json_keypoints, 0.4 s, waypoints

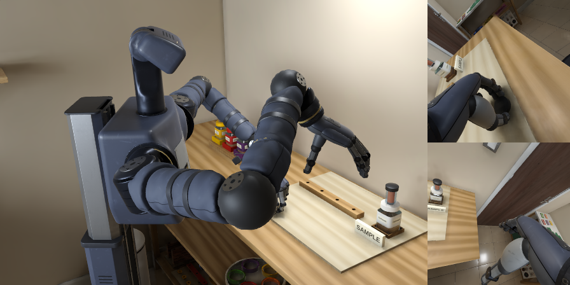R 486 -149 389, 0 0 -100, 100 0 0, 96, tips 15 -12 123, 21 106 124, 4 106 125, -13 107 122, -28 104 102. L 361 299 24, 0 0 -100, -57 82 0, 33, tips 15 -21 125, 24 -69 126, 6 -70 126, -10 -40 66, -21 -39 60. Base. Camera 323 -1098 857, -10 92 -39, 99 9 -5
{"right": {"points": [486.4, -148.7, 508.8, 428.3, -148.7, 388.8, 544.3, -148.7, 388.7], "thumb": [14.9, -12.0, 123.1], "index": [21.1, 105.6, 124.2], "middle": [4.0, 106.3, 125.3], "ring": [-12.5, 106.7, 121.6], "little": [-28.1, 104.4, 102.2]}, "left": {"points": [360.6, 298.4, 144.3, 345.4, 320.6, 24.4, 375.7, 276.6, 24.2], "thumb": [15.4, -20.9, 124.6], "index": [24.3, -69.0, 125.9], "middle": [6.4, -69.8, 125.8], "ring": [-9.8, -39.8, 66.4], "little": [-21.3, -39.4, 59.6]}, "base": [0.0, 0.0, 0.000]}

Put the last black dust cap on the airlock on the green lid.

{"right": {"points": [486.4, -148.6, 508.9, 428.4, -148.6, 388.9, 544.4, -148.6, 388.9]}, "left": {"points": [360.6, 298.6, 143.7, 350.5, 313.4, 23.8, 370.5, 284.4, 23.7], "thumb": [17.8, -50.1, 115.6], "index": [22.0, -55.0, 121.2], "middle": [5.4, -56.8, 120.1], "ring": [-9.8, -39.8, 62.9], "little": [-21.3, -39.4, 57.6]}, "base": [-0.1, 0.0, 0.000]}
